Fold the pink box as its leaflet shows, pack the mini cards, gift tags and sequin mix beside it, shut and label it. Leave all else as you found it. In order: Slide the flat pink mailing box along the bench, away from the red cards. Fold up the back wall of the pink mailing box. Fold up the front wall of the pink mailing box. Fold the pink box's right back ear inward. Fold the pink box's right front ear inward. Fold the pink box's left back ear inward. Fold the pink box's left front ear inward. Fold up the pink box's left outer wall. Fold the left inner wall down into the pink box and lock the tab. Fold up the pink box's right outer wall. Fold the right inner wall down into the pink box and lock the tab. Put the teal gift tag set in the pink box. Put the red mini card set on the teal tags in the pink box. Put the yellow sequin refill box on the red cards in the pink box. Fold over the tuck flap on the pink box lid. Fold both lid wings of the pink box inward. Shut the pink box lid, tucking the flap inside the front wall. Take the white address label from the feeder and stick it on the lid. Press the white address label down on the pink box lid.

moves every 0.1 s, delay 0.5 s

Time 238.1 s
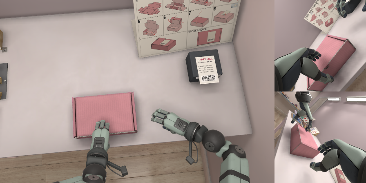C575 R522722279454586522428450547044t512511604i518567606m504568605r489568602e557663204 L473724267500598517499517402070t512502604i518420605m503419605r489419602e425638217

L455492486499519500500
L455492486499519501500
L455492486499519501500
L455492486499518501500
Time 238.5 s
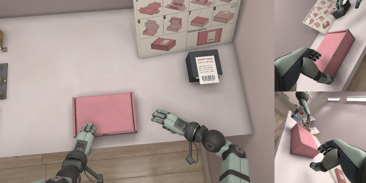C575 R521722279454586522428450547044t512511604i518567606m504568605r489568602e557663204 L456721262503599516476516404070t512502604i518420605m503419605r489419602e397634210

R500499498 L458493488499517500500
L475496492499511500500
hold
L500500499
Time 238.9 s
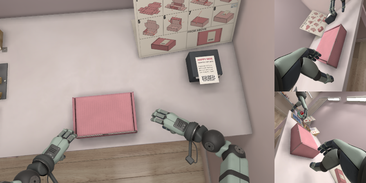C575 R522722279454586522428450547044t512511604i518567606m504568605r489568602e557663204 L437718257507599513450515414070t512502604i518420605m503419605r489419602e369642193

L501500499500500501500
hold
hold
hold
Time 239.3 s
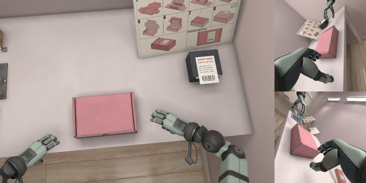C575 R521722279454586522428450547044t512511604i518567606m504568605r489568602e557663204 L425716253510599511437514424070t512502604i518420605m503419605r489419602e359648182

hold
R501499498
hold
hold
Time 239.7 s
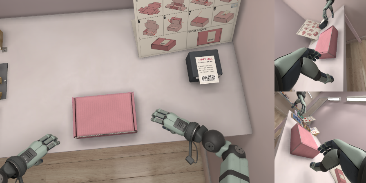C575 R522722279454586522428450547044t512511604i518567606m504568605r489568602e557663204 L425717254509599511437514424070t512502604i518420605m503419605r489419602e359648182

hold
B501498505
B503494519
B507488537
B510483551
B511481556
B510482552
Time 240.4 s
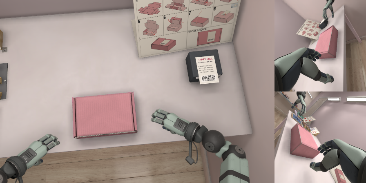C575 R522722279454586522428450547044t512511604i518567606m504568605r489568602e557663205 L425717254509599511437514424070t512502604i518420605m503419605r489419602e359648182

B507486541
B504492522
hold
hold
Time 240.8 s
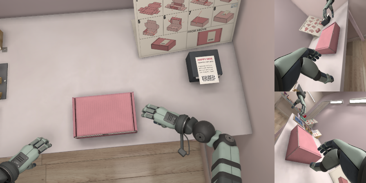C575 R509722286452586516423450538044t512511604i518567606m504568605r489568602e553663218 L416717250508599511446514417070t512502604i518420605m503419605r489419602e360648169

hold
hold
hold
R503499499501501500500t500501500i500499500
